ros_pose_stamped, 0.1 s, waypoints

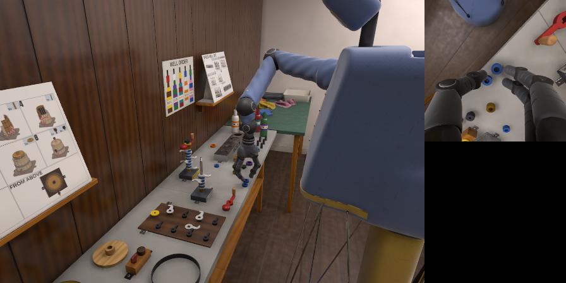R 501 -184 63, 1 2 -100, 64 77 2, 32, tips 0 -28 177, 15 26 178, -15 26 178. Base. Camera 10 971 736, 48 -80 -36, -86 -51 -1
pose: {position: {x: 0.5010, y: -0.1838, z: 0.0632}, orientation: {x: 0.340, y: 0.940, z: 0.010, w: 0.004}}
gripper: {position: 0.0319}
thumb: {thumb_x: 0.0000, thumb_y: -0.0281, thumb_z: 0.1766}
index: {index_x: 0.0152, index_y: 0.0264, index_z: 0.1779}
middle: {middle_x: -0.0152, middle_y: 0.0262, middle_z: 0.1781}
base: {forward: 0.0000, left: 0.0000, turn_left: 0.000}

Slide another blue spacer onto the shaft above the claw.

pose: {position: {x: 0.5010, y: -0.1839, z: 0.0381}, orientation: {x: 0.339, y: 0.941, z: 0.007, w: 0.002}}
thumb: {thumb_x: 0.0000, thumb_y: -0.0279, thumb_z: 0.1766}
index: {index_x: 0.0152, index_y: 0.0263, index_z: 0.1780}
middle: {middle_x: -0.0152, middle_y: 0.0263, middle_z: 0.1780}
base: {forward: 0.0000, left: 0.0002, turn_left: 0.001}
